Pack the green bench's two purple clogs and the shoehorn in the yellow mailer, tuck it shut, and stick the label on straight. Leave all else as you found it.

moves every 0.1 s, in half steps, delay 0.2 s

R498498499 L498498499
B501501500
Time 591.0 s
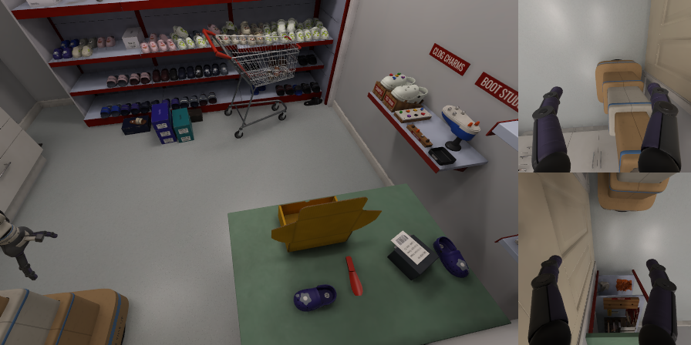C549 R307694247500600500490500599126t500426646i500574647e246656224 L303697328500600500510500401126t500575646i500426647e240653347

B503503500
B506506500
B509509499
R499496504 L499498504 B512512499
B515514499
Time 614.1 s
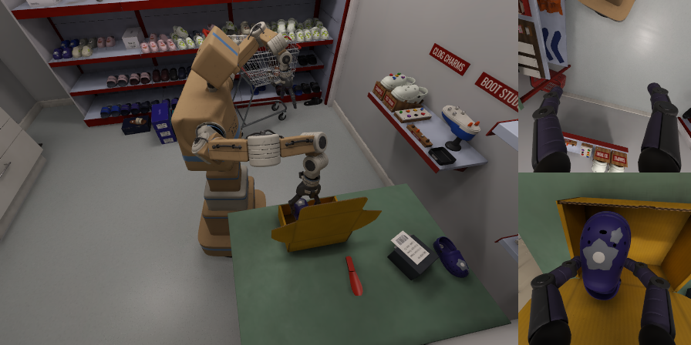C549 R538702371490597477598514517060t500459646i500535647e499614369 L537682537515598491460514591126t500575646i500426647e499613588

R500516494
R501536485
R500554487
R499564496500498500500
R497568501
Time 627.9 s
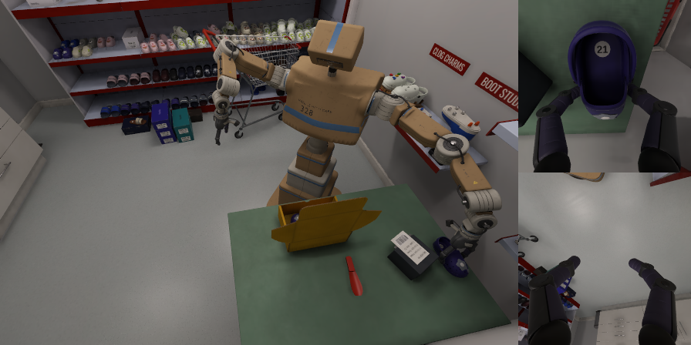C549 R448693477487598513466508406075t500454646i500545646e461608520 L683731331505597475598500518062t500540646i500460646e670648401

Lt500485498i500520497
Lt500487498
Lt500485498i500522496
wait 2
L497476508
L497452509500502500500
L490428511500510500500
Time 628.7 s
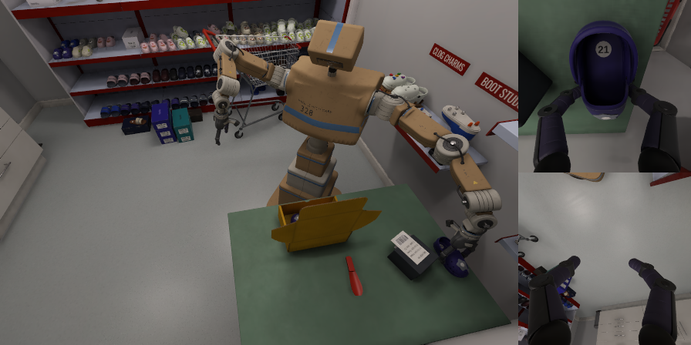C549 R448693477487598513466508406075t500454646i500545646e461608519 L683731331505597475598500518060t500539646i500463646e670649401

L478414515500518500500
L457406525499530502500
L437406535499540502500
L419420548499538502500
L407440559499530504500
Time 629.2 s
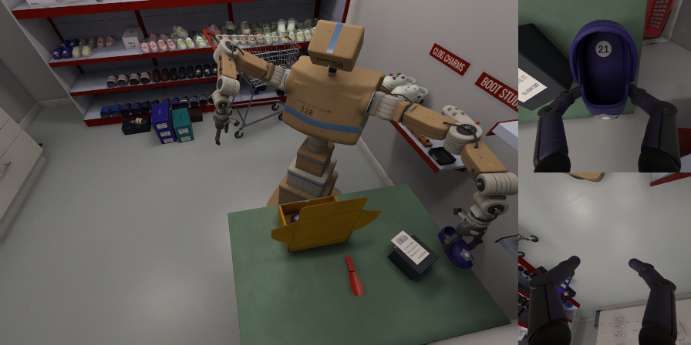C549 R448693477488598513466508406075t500454646i500545646e461608520 L677711334500596473600500501060t500539646i500463646e676639405

L401464569498518506500e533494526
L402484574499508508500e523498519
L400500579501498509500e515504512
L400508579502490511500e500502500
L397512581502484511500
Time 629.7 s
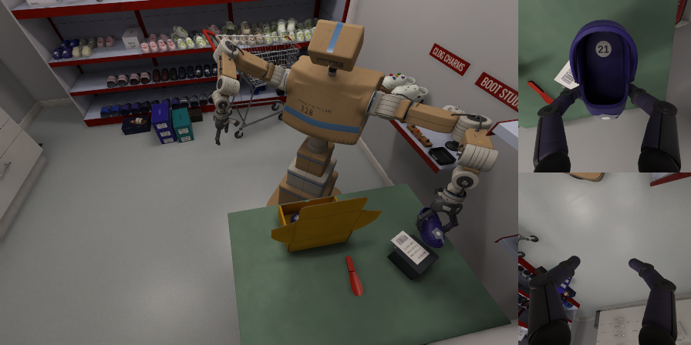C549 R448693477488598513466508406075t500454646i500545646e461608519 L653701349492595472598503483060t500539646i500463646e686635413

L397514581505480510500
L400512579507478509500e461476473
L397508581507478509500e443458469
L397498576508476507500e425448465
L394486571511476504500e402434465
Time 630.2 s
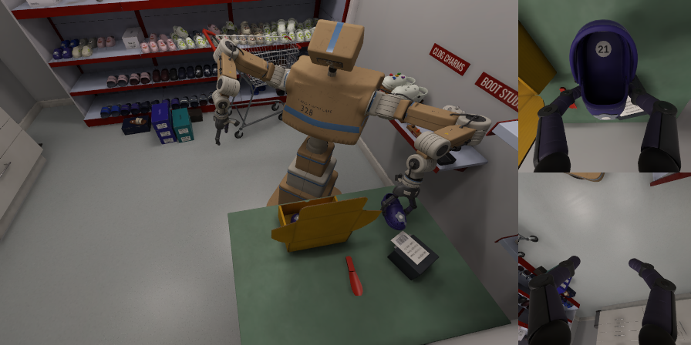C549 R448693477487598513466508406075t500454646i500545646e461608519 L626704369489595471599511499060t500539646i500463646e683633411

L391474557513480500500e381430471
L387464545512484496500e364424484
L385466521511488493500e358440494
L379474502507492492500e351464501
L376492484505498491500e350490504
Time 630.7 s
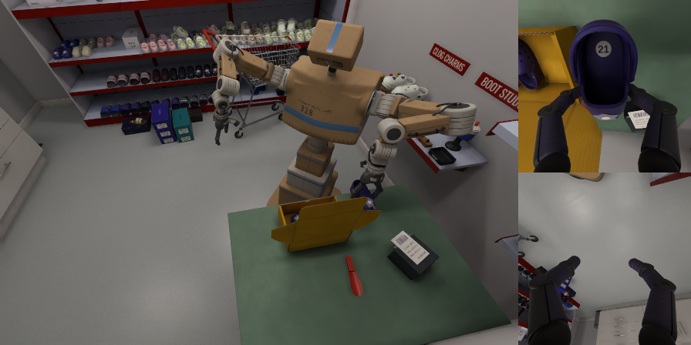C549 R448693477487598513466508406075t500454646i500545646e461608519 L599699383495597477598510518060t500539646i500463646e657616404

L385506472503502492500
L394518465500504494500
L408524461498504495500
L436526465497504497500
L464522470
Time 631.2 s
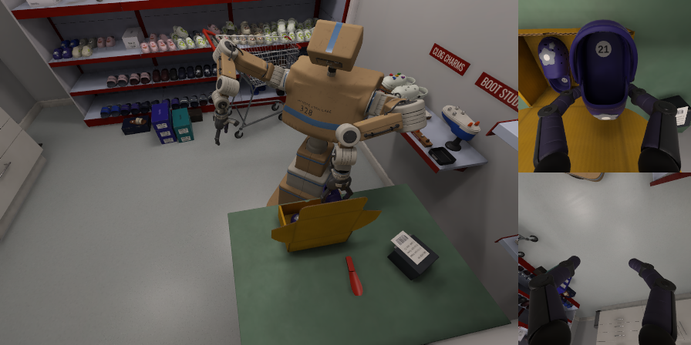C549 R448694477487598513466508406075t500454646i500545646e461608520 L568700376503598481598501519060t500539646i500463646e619614406

L487514483497502501500
hold
L504500499
hold
hold
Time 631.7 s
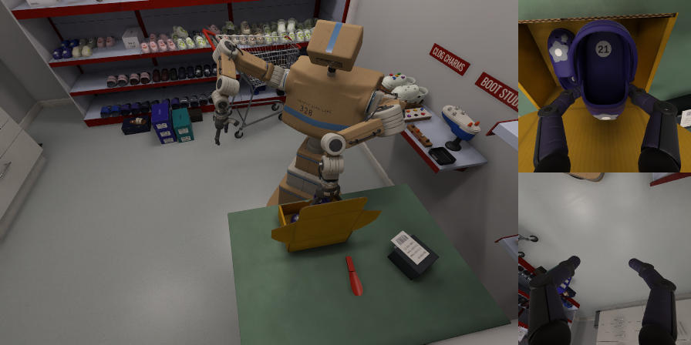C549 R448693477488598513466508406075t500454646i500545646e461608520 L561704371504598480599500517060t500539646i500463646e605620408

hold
hold
L506498500
L510498501
L510498501
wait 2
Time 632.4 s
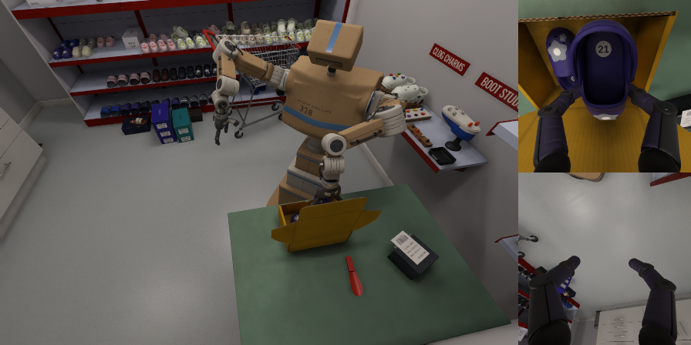C549 R448694477488598513466508406075t500454646i500545646e461608520 L561704371504598480599500517060t500539646i500463646e606620408

L508514490
L511532481
L510550484
L506564496
L504568501
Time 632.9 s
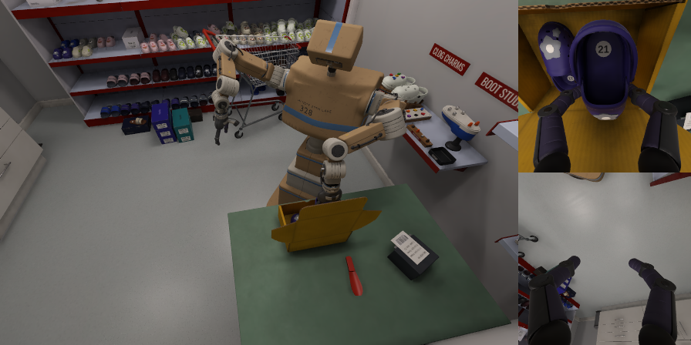C549 R448694477488598513466508406075t500454646i500545646e461608520 L563709368504598480599500517060t500539646i500463646e606622407

L503570503
L504562501
L504548501
L502534501
L503524503t500489498i500516497e494528498
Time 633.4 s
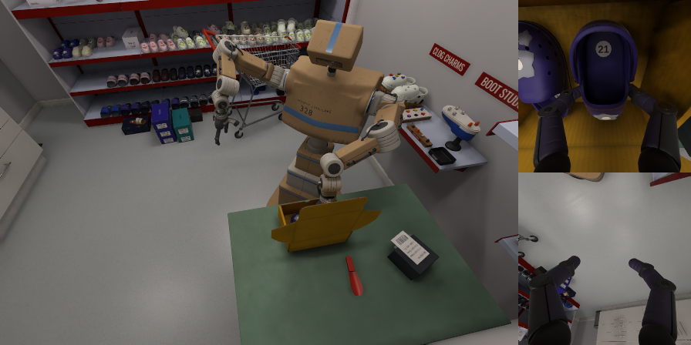C549 R448694477488598513466508406075t500454646i500545646e461608520 L563727368504598480598500517060t500539646i500463646e605634404

L503512503t500496500i500506500e496524501
Lt500501500i500499500
Lt500503500i500497500
Lt500505500i500495500
Lt500506500i500494500
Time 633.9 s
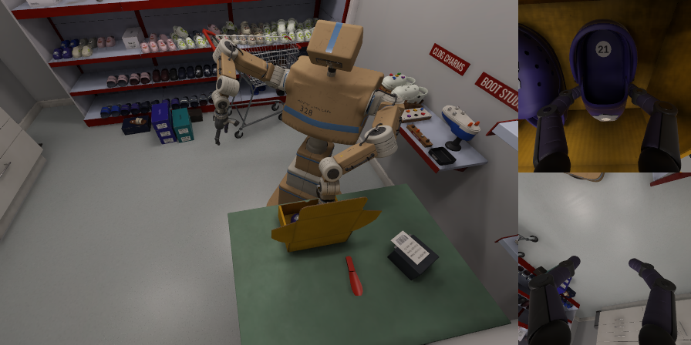C549 R448694477488598513466508406075t500454646i500545646e461608520 L563731368504598479598500517063t500540646i500461646e605639403

Lt500504500
Lt500501500
Li500499500
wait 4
L501496503
hold
hold
hold
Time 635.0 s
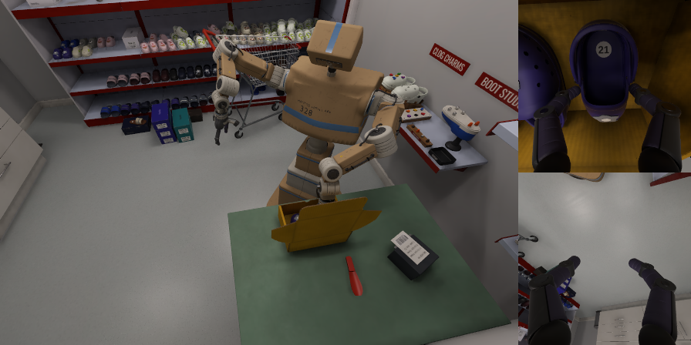C549 R448694477488598513466508406075t500454646i500545646e461608520 L562731368504598480599500517074t500546646i500455646e605639403

L504480501
L504458501
L504438501
L503426503
L503414503
L504410501
